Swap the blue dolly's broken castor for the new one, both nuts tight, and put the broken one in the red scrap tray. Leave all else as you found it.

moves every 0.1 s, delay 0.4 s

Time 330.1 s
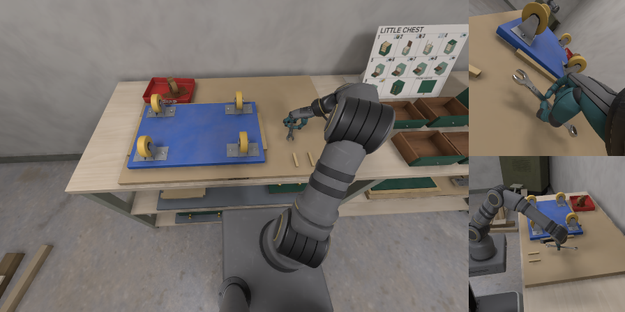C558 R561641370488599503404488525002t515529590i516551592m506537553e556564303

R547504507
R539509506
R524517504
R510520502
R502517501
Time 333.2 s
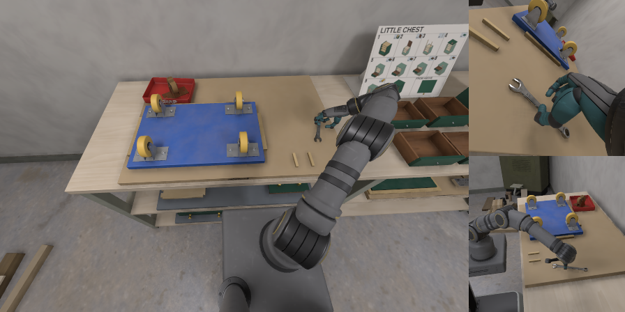C558 R592642373488599504405487528010t515523591i515556592m506536562e572582310

R502462460504521506500
R502464462504521506500
R502467466503519505500
R502473472503515504500
R501481480502510503500
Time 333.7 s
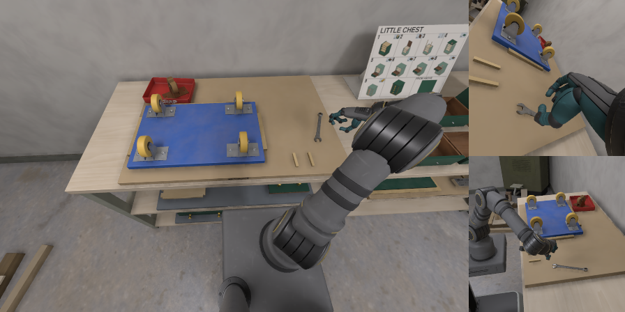C558 R593622355482597515422476558010t515523591i515556592m506536562e565561293

hold
hold
R500499500
hold
hold
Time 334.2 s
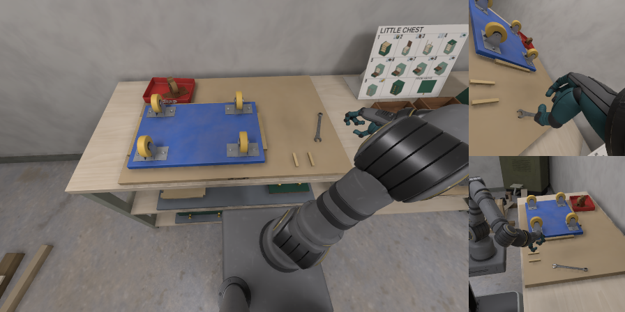C558 R594610342481595525439469573010t515523591i515556592m506536562e555553279

hold
R500500501
R500500502
hold
hold
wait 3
